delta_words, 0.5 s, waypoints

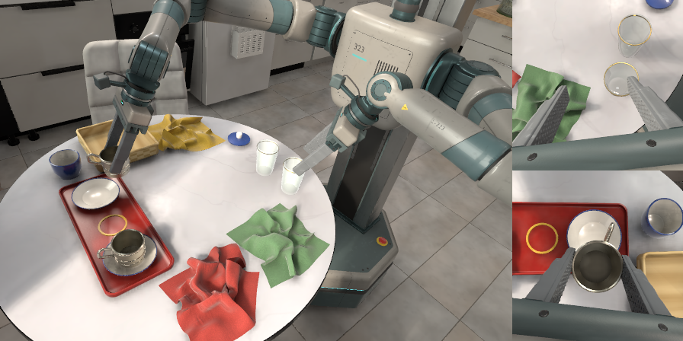R -289 565 666, -37 91 -20, -48 0 88, 65. L 176 522 677, -47 87 18, 37 0 93, 86. Camera 1409, 7 64 76, 99 -11 0

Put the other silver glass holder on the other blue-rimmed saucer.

R left 46 down 22 near 30 ccw 13 close 3 L left 6 down 12 away 34 cw 4
